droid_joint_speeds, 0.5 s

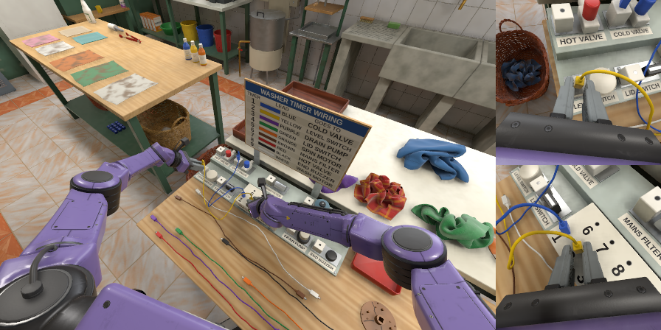R joints 71 0 64 67 26 31 56, 547 145 68, 48 49 -73, 71 -70 0, 18. L joints 62 45 81 36 144 49 -103, 647 426 69, 52 -45 -73, -66 -75 0, 18. Torso joints 828. Base. Camera 124 25 801, 62 21 -76, 32 -95 0

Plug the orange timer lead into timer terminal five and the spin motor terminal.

[0.26, 0.36, 0.00, 0.68, -0.12, 0.27, 0.06, 0.81, 0.29, 0.48, -0.18, 0.79, -0.23, -0.24, 0.44, 0.81, 0.000, 0.000, 0.000, 0.000]
